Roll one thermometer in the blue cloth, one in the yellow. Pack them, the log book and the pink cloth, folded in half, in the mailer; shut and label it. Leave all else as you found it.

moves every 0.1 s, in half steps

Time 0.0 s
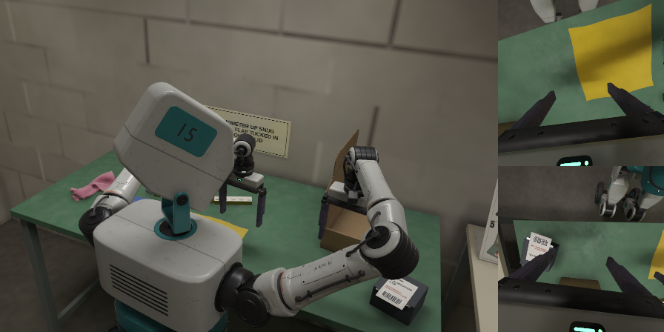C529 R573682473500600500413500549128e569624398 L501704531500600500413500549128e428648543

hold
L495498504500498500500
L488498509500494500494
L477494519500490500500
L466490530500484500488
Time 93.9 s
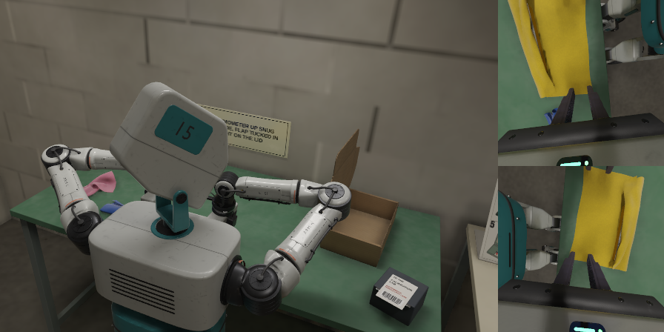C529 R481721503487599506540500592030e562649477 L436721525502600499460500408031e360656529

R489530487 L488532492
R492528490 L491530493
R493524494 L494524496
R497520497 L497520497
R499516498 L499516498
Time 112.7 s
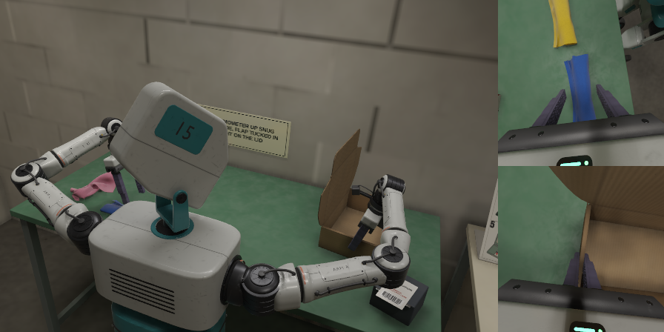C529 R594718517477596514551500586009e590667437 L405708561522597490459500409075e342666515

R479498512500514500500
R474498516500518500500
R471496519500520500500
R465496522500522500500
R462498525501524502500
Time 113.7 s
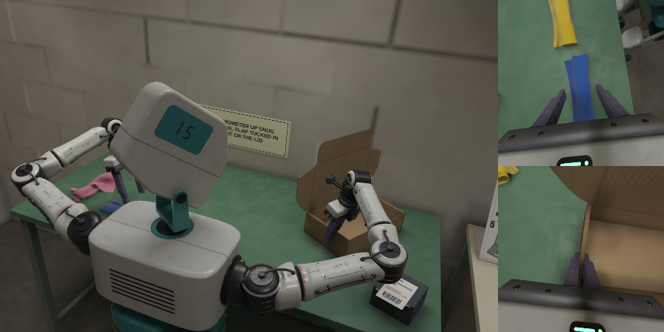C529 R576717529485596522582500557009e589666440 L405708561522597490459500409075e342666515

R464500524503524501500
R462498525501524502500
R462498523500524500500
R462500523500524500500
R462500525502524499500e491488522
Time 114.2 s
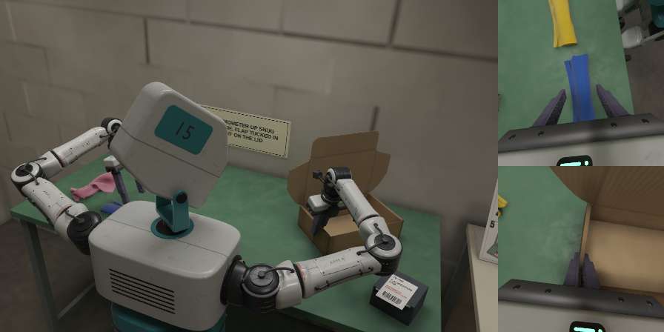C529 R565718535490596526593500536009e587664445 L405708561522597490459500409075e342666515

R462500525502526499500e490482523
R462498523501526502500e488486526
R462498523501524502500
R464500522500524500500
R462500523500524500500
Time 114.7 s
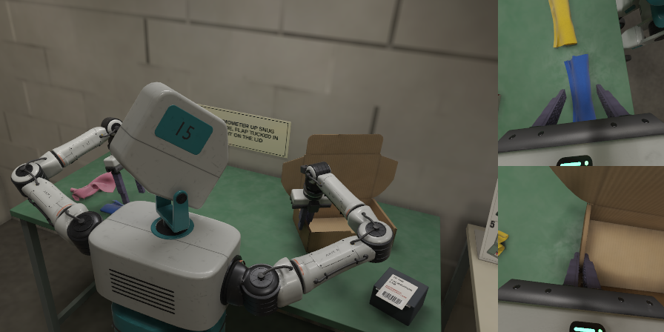C529 R555717542497596527599500512009e584661452 L405708561522597490459500409075e342666515

R462500525500524500500
R462498523500524500500
R462498523500524500500
R462500525502524499500
R464500524502524499500
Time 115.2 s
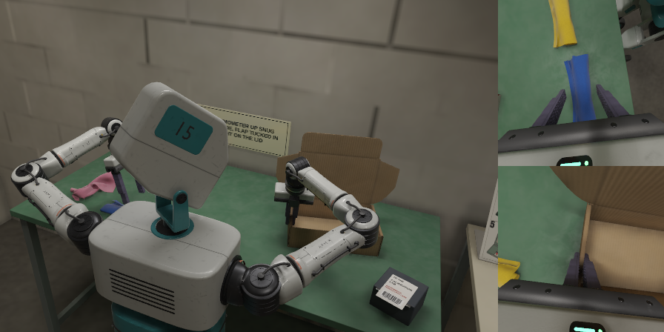C529 R544718548503596528599500488009e578658463 L405708561522597490459500409075e342666515

R464498522500524500500
R462498523500524500500
R462500523502524499500
R462500525502524499500
R462500525500524500500
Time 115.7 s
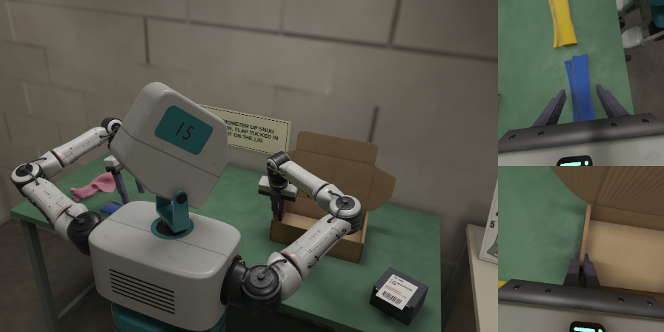C529 R534717555510596526594500465009e569656473 L405708561522597490459500409075e342666515

R464500522500524500500
R465500522500522500500
R469500520502520499500
R472502517502518499500
R477502513500514500500
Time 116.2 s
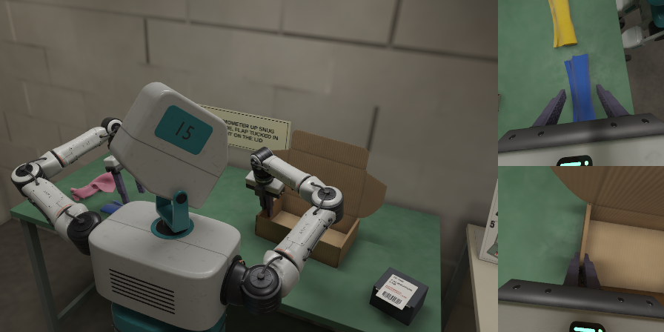C529 R526718560515596523585500447009e559655482 L405708561522597490459500409075e342666515

R483502511500512500500
R488502507500508500500
R491502505500504500500
R497500503501502502500
R498500501
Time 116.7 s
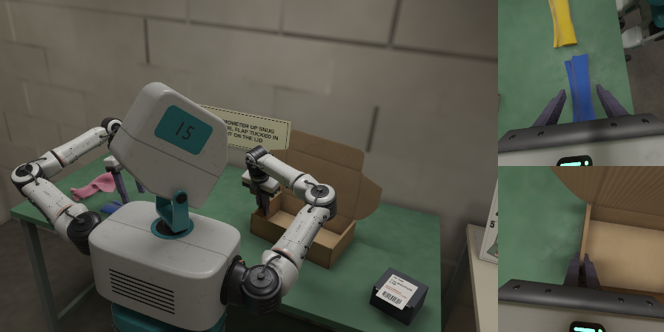C529 R523718562516596523582500442009e555655485 L405708561522597490459500409075e342666515

hold
hold
hold
R500500500500500500523
hold
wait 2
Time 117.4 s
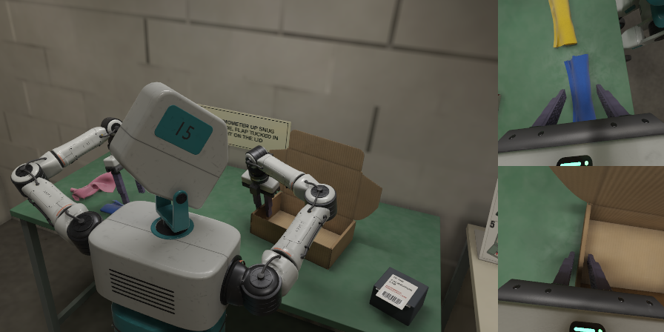C529 R523718562516596523582500442032e555655485 L405708561522597490459500409075e342666515

hold
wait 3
R499496498
R499488496
R497478497
R496472495 L500500500500500500497
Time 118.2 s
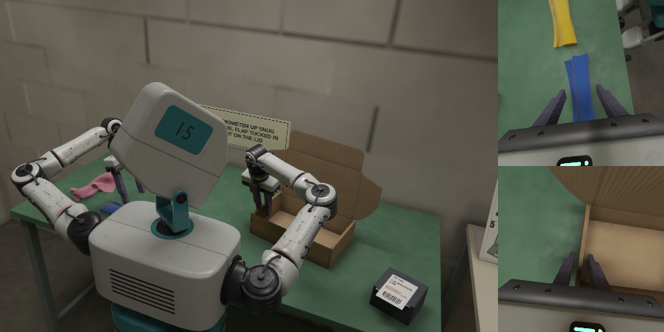C529 R523716561516596523582500442032e555654484 L405708561522597490459500409075e342666515

R495464491
R494458489500498500503
R489458487498494501500 L500502500
R482466487498488501505 L500502500499500498497
R479476489497480499500 L499502498
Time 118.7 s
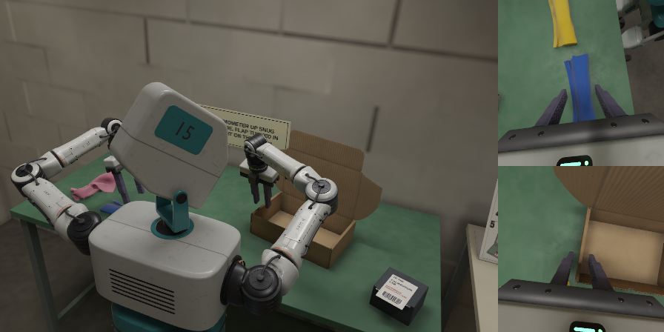C529 R520705558515596523584500446037e555649483 L405708561523597490458500409069e342666515

R475486486497474499503 L499502498499500498500
R471494485496470501500 L500502500499500496500
R468498484496466501500e503494497 L500504500499500496497
R466500485496464500500 L498504501499500496500
R466500483496464500505 L497504499499500496500
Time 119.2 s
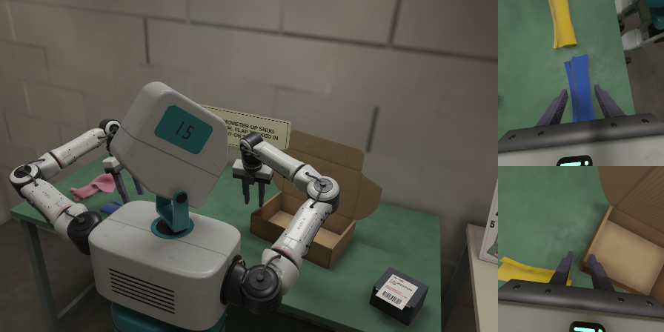C529 R512703554508597523596498473040e555648482 L405709561525596489459500409066e341666514

R466502483496464501500 L499504498499500496500
R466502485496464501503 L499502498499500496500
R466500485496464501500 L499502498498500494500
R464502484496464501500 L500504500498500494497
R466502483496464501500 L498504501497500497500
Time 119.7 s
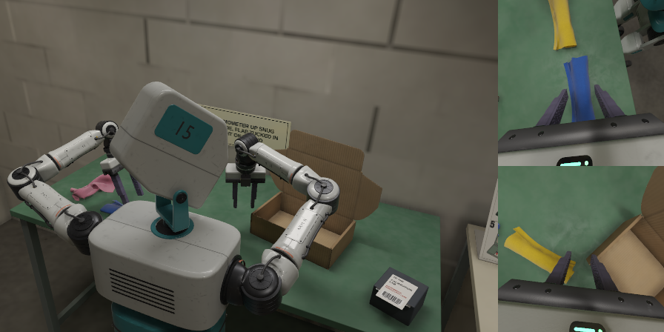C529 R503704550500598521600499508048e555649483 L405710561530595487459500409066e340667513

R466500483496464500505 L500504500497500497500
R468500482496464500500 L499504498499500496500
R466502483496464501500 L499504498499500496495
R466504483498464501500 L499502498499500496500
R468506484497464499503 L498502501
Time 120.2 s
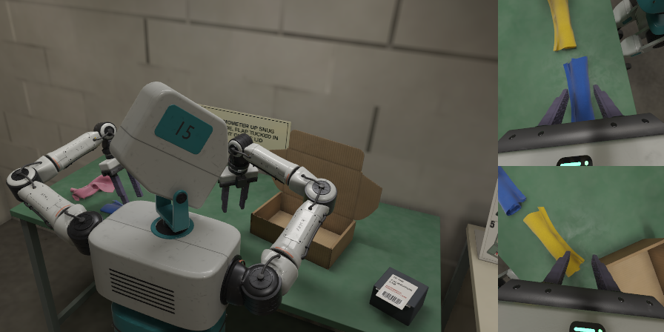C529 R493704545493598517591499541053e553651484 L405711560533593485459500409061e340668512

R469508486497464499500 L498504501499500498500
R470512488498464501500 L500506500499500498500
R468516489498464501500
R470518490498464501500 L499504498500500500497
R470518490500464500500 L500506500
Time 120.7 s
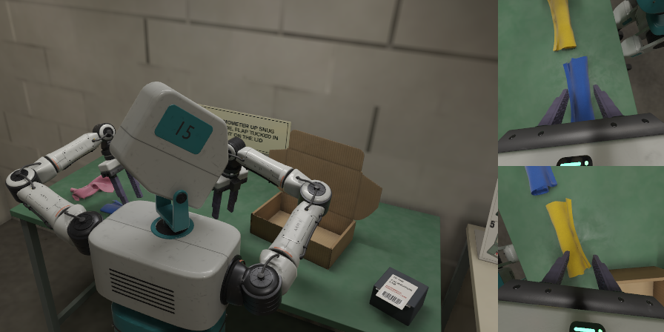C529 R486707542489599513574500567056e551654487 L405711560534593485458500409061e339668512

R470520490500464500500 L500506500
R470520490499466498500 L500504500
R473518491499468498503 L500504500
R478516491498472501500 L500504500
R483512494498478501500 L500504500
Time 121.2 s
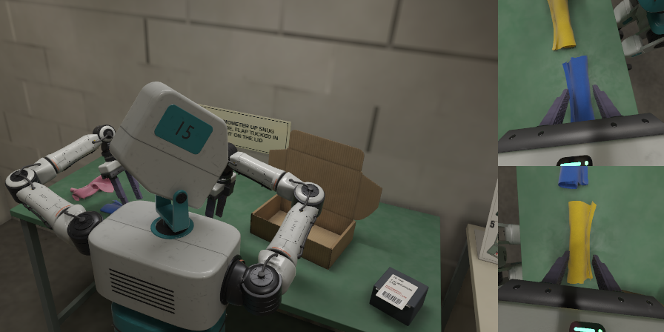C529 R477713539486599507546500589056e547658490 L404713560534593485459500409058e339669511

R488508496500484500500
R490504497500490500500
R496502500500496500500
hold
hold
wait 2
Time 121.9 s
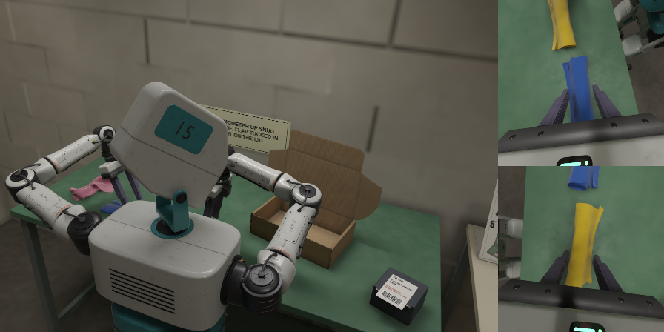C529 R475714538486599506539500592059e545659491 L405713560534593485459500409058e339669511

R499504498 L500504500
R499508498 L500508500
R499514498 L500516500
R499520498 L500520500
R499526498 L500526500
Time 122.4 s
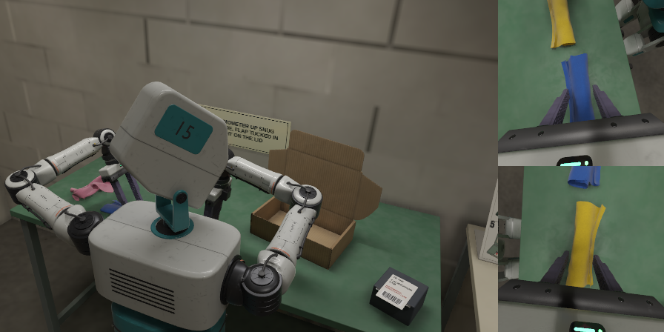C529 R475718538486599506539500592059e546660491 L405717560534593485459500409058e339670511

R499530498 L500530500
R499530498 L499530498
R499528498 L499530498
R499526496 L500528500
R499524496 L498522501
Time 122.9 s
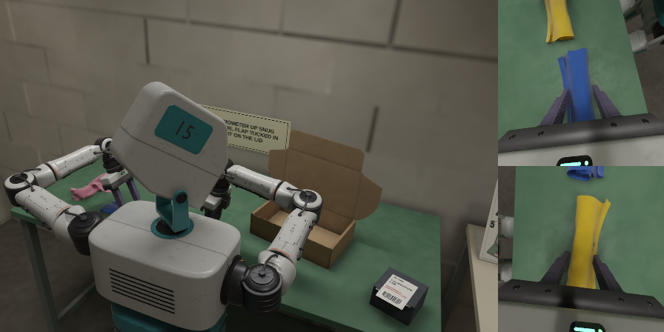C529 R475725537486599506539500592059e547664491 L405724560534593485458500409058e338671510

R499516498 L498516501
R500510500 L500510500
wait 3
R500500500500500500496 L500500500500500500496
hold
hold
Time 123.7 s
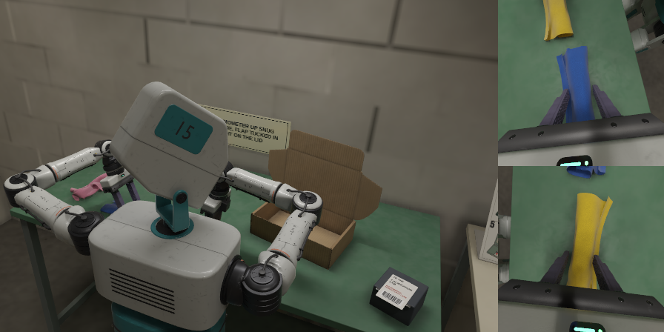C529 R475727537486599506539500592059e547665491 L404727560534593485458500409058e338672510

hold
R500500500500500500496
R500500500500500500496 L500500500500500500496
R500500500500500500496
R500500500500500500496 L500500500500500500496
